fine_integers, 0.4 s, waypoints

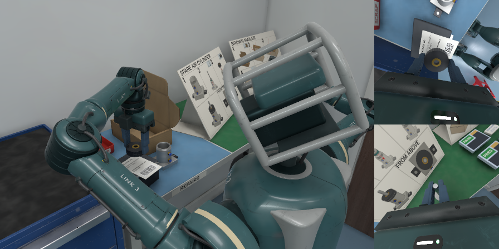R 428 -572 1002, 65 -39 -66, -51 -86 0, 11. L 462 48 1002, 0 0 -100, -98 -19 0, 57. Base. Camera -176 521 1493, 60 -65 -47, -73 -68 1
42755,-57172,100177,25753,-7115,11718,1134,46174,4843,100150,-24210,19937,13,5678,0,0,0

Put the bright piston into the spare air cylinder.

44445,-42883,102309,28159,-2890,11767,0,46164,4852,100183,-24230,19909,-11,4688,-3,-13,0
